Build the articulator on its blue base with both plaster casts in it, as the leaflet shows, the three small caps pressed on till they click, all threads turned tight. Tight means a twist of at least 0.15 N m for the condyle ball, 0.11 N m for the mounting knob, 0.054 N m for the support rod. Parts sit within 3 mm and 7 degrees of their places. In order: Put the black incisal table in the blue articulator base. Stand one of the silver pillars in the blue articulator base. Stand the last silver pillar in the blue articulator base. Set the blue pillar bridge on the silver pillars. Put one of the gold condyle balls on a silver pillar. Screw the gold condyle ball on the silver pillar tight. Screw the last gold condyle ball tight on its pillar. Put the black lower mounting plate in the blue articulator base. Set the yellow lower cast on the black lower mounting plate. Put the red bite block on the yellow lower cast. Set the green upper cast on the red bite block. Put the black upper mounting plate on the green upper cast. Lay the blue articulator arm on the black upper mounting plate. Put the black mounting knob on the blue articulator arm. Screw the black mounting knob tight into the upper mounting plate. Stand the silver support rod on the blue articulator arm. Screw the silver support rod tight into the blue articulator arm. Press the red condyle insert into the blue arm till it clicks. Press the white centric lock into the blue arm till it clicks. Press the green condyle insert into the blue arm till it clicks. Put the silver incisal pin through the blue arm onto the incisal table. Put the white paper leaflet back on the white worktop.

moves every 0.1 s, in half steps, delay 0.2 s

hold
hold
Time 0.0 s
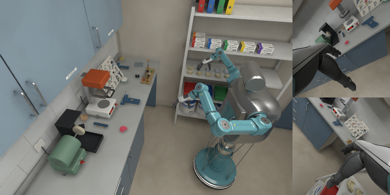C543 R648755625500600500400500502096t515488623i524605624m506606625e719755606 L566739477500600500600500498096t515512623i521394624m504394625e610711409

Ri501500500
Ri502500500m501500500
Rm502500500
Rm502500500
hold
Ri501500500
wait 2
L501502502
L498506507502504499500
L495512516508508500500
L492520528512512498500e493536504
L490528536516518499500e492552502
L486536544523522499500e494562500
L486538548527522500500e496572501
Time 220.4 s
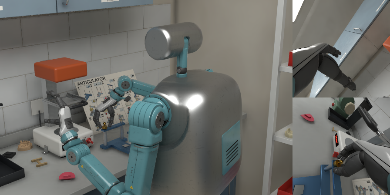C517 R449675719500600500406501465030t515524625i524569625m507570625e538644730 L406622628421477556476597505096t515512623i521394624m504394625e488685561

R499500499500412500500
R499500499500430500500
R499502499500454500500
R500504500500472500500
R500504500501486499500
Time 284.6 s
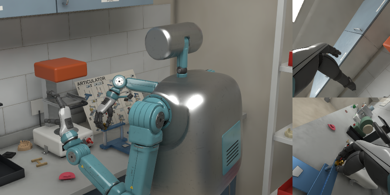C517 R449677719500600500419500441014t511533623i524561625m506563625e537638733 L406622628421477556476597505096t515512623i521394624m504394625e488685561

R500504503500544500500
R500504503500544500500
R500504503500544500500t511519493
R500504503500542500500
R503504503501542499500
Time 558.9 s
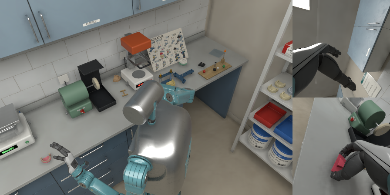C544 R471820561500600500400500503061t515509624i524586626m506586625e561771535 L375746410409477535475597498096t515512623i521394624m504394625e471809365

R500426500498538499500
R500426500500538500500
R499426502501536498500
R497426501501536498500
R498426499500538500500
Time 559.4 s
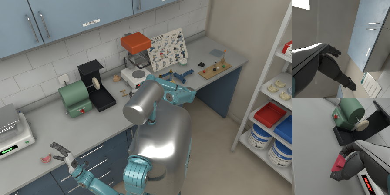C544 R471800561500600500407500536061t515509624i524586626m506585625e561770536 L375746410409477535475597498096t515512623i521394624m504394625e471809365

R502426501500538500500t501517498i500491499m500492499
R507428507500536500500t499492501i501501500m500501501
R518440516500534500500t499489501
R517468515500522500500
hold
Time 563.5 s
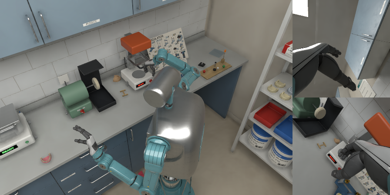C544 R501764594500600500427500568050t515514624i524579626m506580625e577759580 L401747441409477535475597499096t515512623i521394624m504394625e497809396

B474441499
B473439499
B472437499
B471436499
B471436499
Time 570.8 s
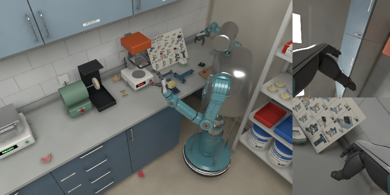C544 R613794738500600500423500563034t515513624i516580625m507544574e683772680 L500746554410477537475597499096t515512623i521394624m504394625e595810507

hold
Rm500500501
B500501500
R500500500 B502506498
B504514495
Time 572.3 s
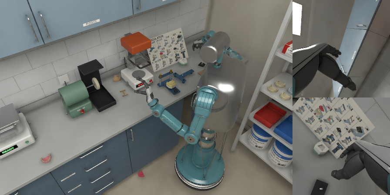C544 R603793700500600500434500575033t515514624i516580625m506544575e666772633 L471747532414478547476597502096t515512623i521394624m504394625e557810472

B515552481
B513546484
B511538486
B509529489
B506520493
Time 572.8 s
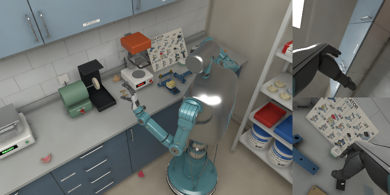C544 R595793677500600500440500580033t515514624i516580625m506544575e653772607 L451747519418477553476597504096t515512623i521394624m504394625e534810454

B503510496
hold
hold
hold
hold
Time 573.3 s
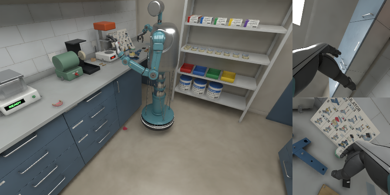C536 R479632782500600500412500548033t515514624i516580625m506544575e562611744 L414585579404477514476597493096t515512623i521394624m504394625e517648555

hold
hold
R500504500
R500524500
R500548500
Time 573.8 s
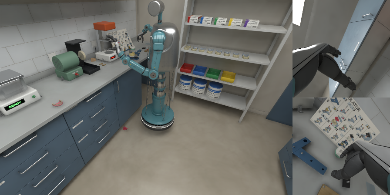C536 R479632782500600500412500548033t515514624i516580625m506544575e562611744 L414585579404477514476597493096t515512623i521394624m504394625e517648555

R500566500
R501572497
R501560497
R500542500
R500524500
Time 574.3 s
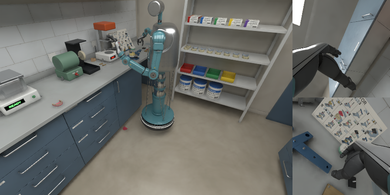C536 R479647781500600500412500548033t515514624i516580625m506544575e564616739 L414585579404478514476597493096t515512623i521394624m504394625e517648555

hold
hold
hold
hold
R500512500
R500526500
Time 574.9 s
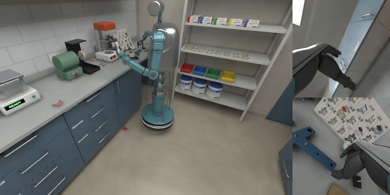C536 R479651781500600500412500548033t515514624i516580625m506544575e564617739 L414585579404477514476597493096t515512623i521394624m504394625e517648555

R501534502
R501534502
R500532500
R500526500
R500516500
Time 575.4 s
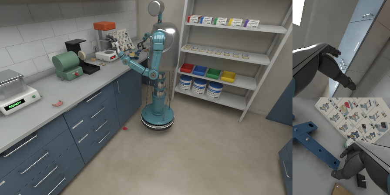C536 R479659782500600500412500548033t515514624i516580625m506544575e564619737 L414585579404477514476597493096t515512623i521394624m504394625e517648555

hold
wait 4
R501498502
hold
hold
hold
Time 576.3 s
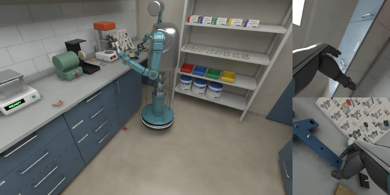C536 R480661782500600500412500548033t515514624i516580625m506544575e564620736 L414585579404477514476597493096t515512623i521394624m504394625e517648555

Rt500506500i500495500
Rt500511500i500489500
Rt500512500i500488500
Rt500501500i500498500
Rt500504499i500496499m500500499
Rt501509498i501491498m500500497
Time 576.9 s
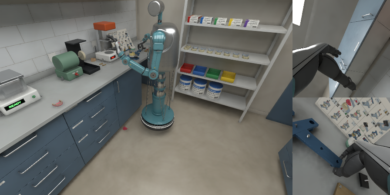C536 R480661782500600500412500548020t515522624i516571625m506544575e564620736 L414585579404477514476597493096t515512623i521394624m504394625e517648555

Rt501516496i501485496
Rm500500497
Ri502486497m500500497
Ri502486497m500500497
Rm500500497
Rm500500497
hold
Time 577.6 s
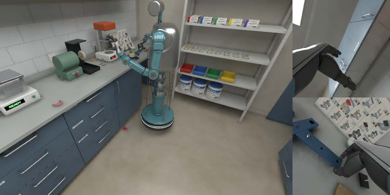C536 R480661782500600500412500548016t515525624i516568625m506544568e564620736 L414585579404477514476597493096t515512623i521394624m504394625e517648555

R499498498m500500497
R499492498
R499486498m500500497
R499486498
R498484497
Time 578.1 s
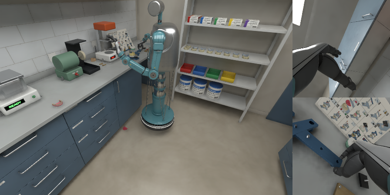C536 R479660782500600500412500548016t515525624i516568625m506544564e564620736 L414585579404477514476597493096t515512623i521394624m504394625e517648555

R498478494
R496468490
R491458486
R490454485
R490458485
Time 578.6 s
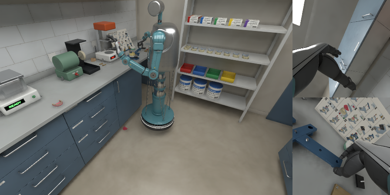C536 R478652779500600500412500548016t515525624i516568625m506544563e564618738 L414585579404477514476597493096t515512623i521394624m504394625e517648555

R487458480
R482452471
R481450467
R481456467
R480462465
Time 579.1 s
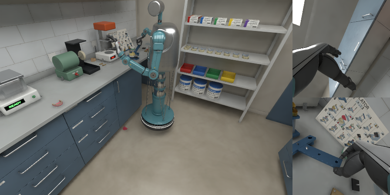C536 R475640773500600501412500548016t515525624i516568625m506544563e561615741 L414585579404477514476597493096t515512623i521394624m504394625e517648555

R479466463
R475468461e484480520
R471468454
R473472453
R477480460
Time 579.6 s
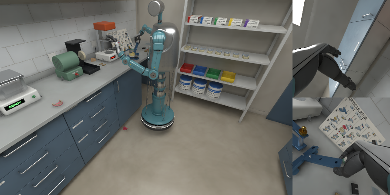C536 R469631762500600501412500548016t515525624i516568625m506544563e557611746 L414585579404477514476597493096t515512623i521394624m504394625e517648555

R479486463
R477488460
R475490461
R480494468498500501500
R486498478
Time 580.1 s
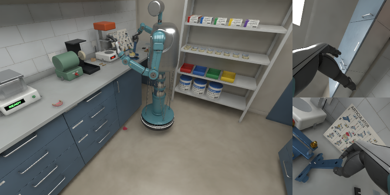C536 R463626751500600501412500548016t515525624i516568625m506544563e551606750 L414585579404477514476597493096t515512623i521394624m504394625e518648555

R490498485
R493500488
R494500490
R495500492
hold
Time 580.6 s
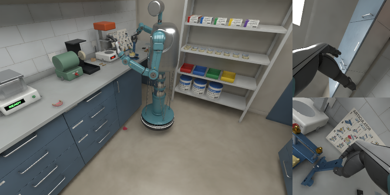C536 R460626746500600500412500548016t515525624i516568625m506544563e548604752 L414585579404477514476597493096t515512623i521394624m504394625e517648555

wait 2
R500502500t501507499i501493499
Rt500499500i500499500
Ri500501500
Rt500499500i500502500
Rt500499500i500503500
Rt500498500i500503500
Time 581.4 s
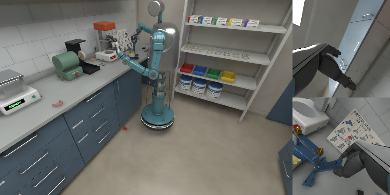C536 R460626746500600500412500548019t515522624i516569625m506544563e548604752 L414585579404477514476597493096t515512623i521394624m504394625e517648555

Rt500491500i500508500m500499504
Rt500491500i500509500m500499507
Rt500494500m500499507
Rm500500506
Rm500501504
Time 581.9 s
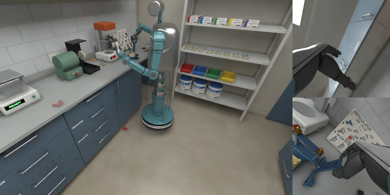C536 R460626746500600500412500548032t515514624i516579625m506543568e548604752 L414585579404477514476597493096t515512623i521394624m504394625e517648555

Rm500501503
R500490500
R500472500
R500454500
R500446500
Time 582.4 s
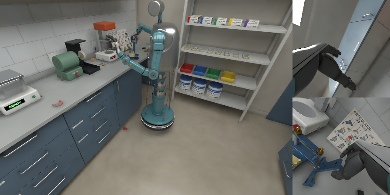C536 R460624746500600500412500548034t515513624i516581625m506544574e547603752 L414585579404477514476597493096t515512623i521394624m504394625e517648555

R500456500
R500478500
hold
hold
hold
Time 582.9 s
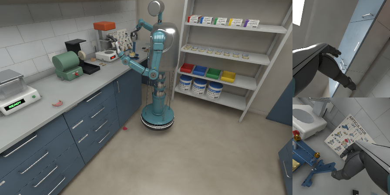C536 R460614746500600500412500548034t515513624i516581625m506544574e544599754 L414585579404477514476597493096t515512623i521394624m504394625e517648555

Rt500499500i500502500m500500501
Rt500494501i501508501m500501512
Rt500485501i504515501m499509532
Rt500479500i506520499m499538546
Rt500482498i506514499m501559536
Ri505509498m501543517
Rm501525501
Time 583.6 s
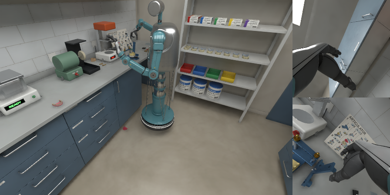C536 R460615746500600500412500548073t515495625i520600626m505566618e544599754 L414585579404477514476597493096t515512623i521394624m504394625e517648555

Rm501511499
hold
R500500500502494499500t500505501i500495500m500492500
R503500501504480500500t500510501i500489500m500488500
R503502501504470500500t500514501i500490500m500488500
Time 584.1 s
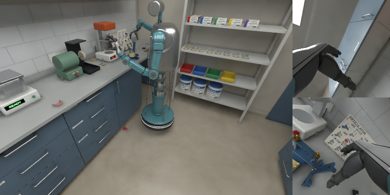C536 R460615746500600500412500547096t515488623i524604625m507605625e544599754 L414585579404477514476597493096t515512623i521394624m504394625e517648555

R503502501506468501500t500513500i500494498m500489500
R503502501506468501500t500511500i500493499m500490500
R504502500506468501500t500505500i500496500m500495500
R504502500506468501500t500504500i500494500m500497500e511506495
R504502500506468501500t500504500i500498500m500498500
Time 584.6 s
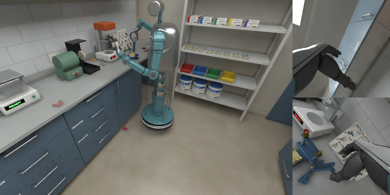C536 R461615746499600505402498522065t515507624i524588625m506586625e547603752 L414585579404477514476597493096t515512623i521394624m504394625e517648555

R504502502506468501500t501514499i500493500m500493499
R504502502506468501500t500502500i500498500m500498500
R504502500504468502500t500497500m500501500
R504502500504468502500
R506502501505468504500
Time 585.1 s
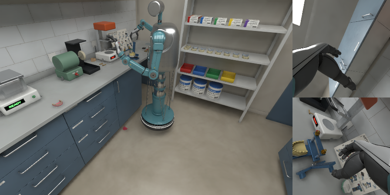C536 R462615747495599509400496491051t515515624i524582625m506581625e549605751 L414585579404477514476597493096t515512623i521394624m504394625e517649555

R506502501505468504500
R504502502505468504500
R503502501505468504500
R504502500502468503500
R506502501502468503500
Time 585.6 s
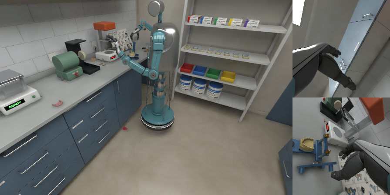C536 R463616747488599511408493461057t515511624i524583625m506583625e550607750 L414585579404477514476597493096t515512623i521394624m504394625e517649555

R504502502503468505500
R504502502503468505500
R506502501503470505500
R506502501503470505500
R504502502502468503500
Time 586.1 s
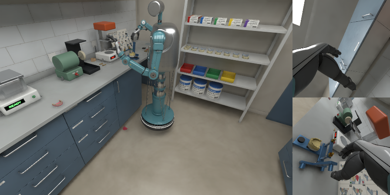C536 R463616747480598509424491436057t515511624i524583625m506583625e549607750 L414585579404477514476597493096t515512623i521394624m504394625e517649555

R504502502502468503500
R505502504502468506500
R505502504502468506500
R504502502500476504500
R502500499500488500500
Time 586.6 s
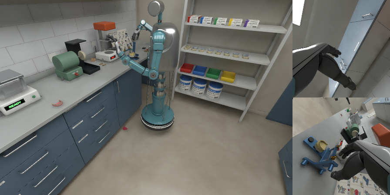C536 R465617748473596504447489416057t515511624i524583625m506583625e546606751 L414585579404477514476597493096t515512623i521394624m504394625e517649555

hold
R500500500500500500500
hold
hold
R494516499e504498500
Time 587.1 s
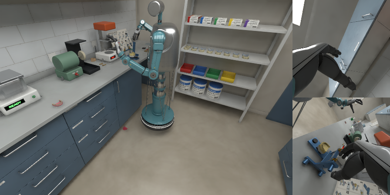C536 R465617748472596502455489412057t515511624i524583625m506583625e545605751 L414585579404477514476597493096t515512623i521394624m504394625e517649555

R491532496
R489540498502498499500
R488540500
R489536502
R491530501501498502500
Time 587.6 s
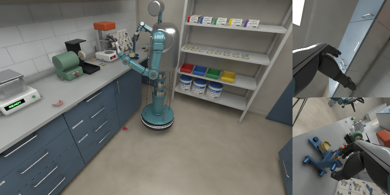C536 R463624747473596502455489411057t515511624i524583625m506583625e546606751 L414585579404477514476597493096t515512623i521394624m504394625e517648555

R496518500
hold
hold
hold
R499500498t500506500i500494500m500495500
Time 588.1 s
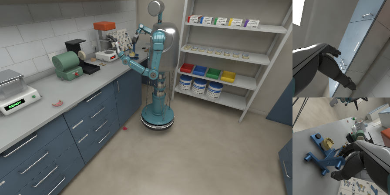C536 R461629747472596502456490411057t515511624i524583625m506583625e546608750 L414585579404477514476597493096t515512623i521394624m504394625e517648555

Rt500511500i500489500m500489500
Rt500512500i500488500m500488500
Rt500511500i500488500m500488500
Rt500510500i500489500m500489500
Rt500509500i500495500m500495500
Rt500504499m500498499
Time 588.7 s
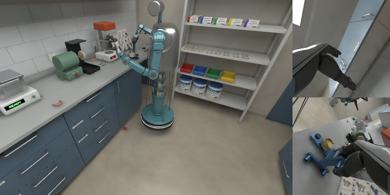C536 R461629747472596502456490411028t515524625i524567626m507567626e546608750 L414585579404477514476597493096t515512623i521394624m504394625e517648555

Rt502517495i499493498m499493497
Rt503527490i498486495m499488494
Rt503530489i498485495m499486494
Rt504531488i497482494m499484493
Rt504530489
hold
Rm500484494
hold
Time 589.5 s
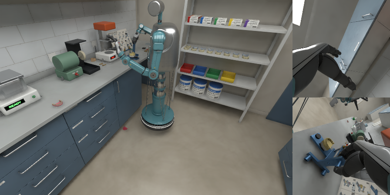C536 R461629747472596502456490411025t515526624i523567626m506566625e546607750 L414585579404477514476597493096t515512623i521394624m504394625e517648555

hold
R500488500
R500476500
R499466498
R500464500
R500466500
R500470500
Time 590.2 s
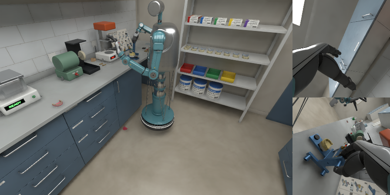C536 R461624747472596503456490411025t515526624i523567626m506566626e544605752 L414585579404477514476597493096t515512623i521394624m504394625e517648555

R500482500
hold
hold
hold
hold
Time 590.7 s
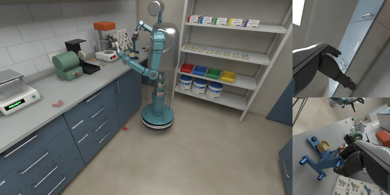C536 R461619747472596503456490411024t516527624i523566625m506566626e544603752 L414585579404477514476597493096t515512623i521394624m504394625e517648555

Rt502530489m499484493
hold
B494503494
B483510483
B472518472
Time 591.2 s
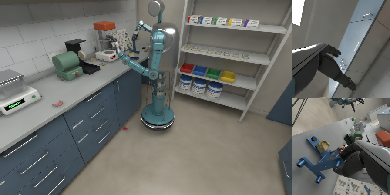C536 R461619747472596502456490411024t516527624i523566625m506566625e545603752 L414585579404478514476597493096t515512623i521394624m504394625e518648555

B463525463
B457529456
Rt501530489i499483495 B453532451
B451534449
B452533450
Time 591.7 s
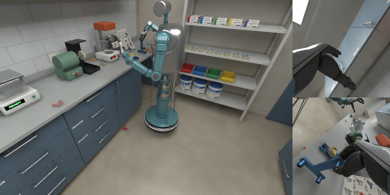C536 R496619743473596506444489417024t516527624i523566625m506566625e584604734 L426585582406477527476597496096t515512623i521394624m504394625e527648543

B456530454
Rt502528490i498485495m499485493 B462525460
R497500502 B471520469
Rt502527491i498486495m499485494 B481513480
B491505491
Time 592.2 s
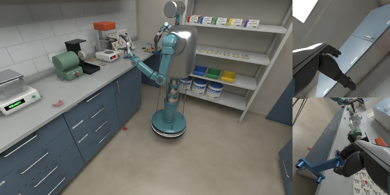C536 R541619729474596511431489429024t515526624i524565626m506566625e623604707 L444585583413477543475597501096t515512623i521394624m504394625e535648528

hold
hold
hold
hold
hold
